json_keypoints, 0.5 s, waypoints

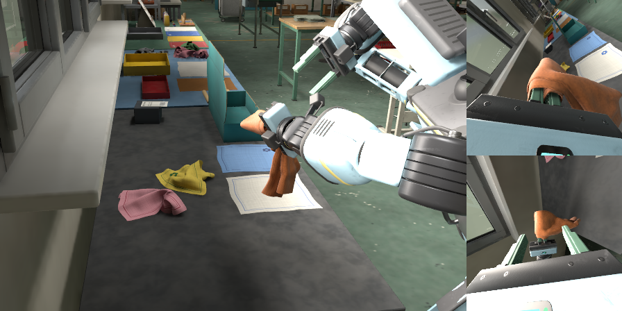R 456 -111 431, 68 37 -64, -56 -30 -77, 70. L 554 -14 350, 44 -88 -17, -54 -11 -84, 5. Base. Camera 553 1015 710, 6 -92 -40, -100 -7 2
{"right": {"points": [374.4, -154.6, 507.4, 481.1, -97.1, 465.8, 430.4, -124.2, 396.2]}, "left": {"points": [500.7, 91.6, 370.8, 547.1, -15.3, 339.6, 560.6, -12.6, 360.6]}, "base": [0.0, 0.0, 0.000]}

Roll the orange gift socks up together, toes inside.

{"right": {"points": [374.4, -154.7, 507.3, 481.2, -97.2, 465.7, 430.4, -124.2, 396.1]}, "left": {"points": [501.6, 92.2, 366.6, 538.5, -18.7, 336.3, 560.9, -11.5, 349.0]}, "base": [0.0, -0.1, 0.000]}
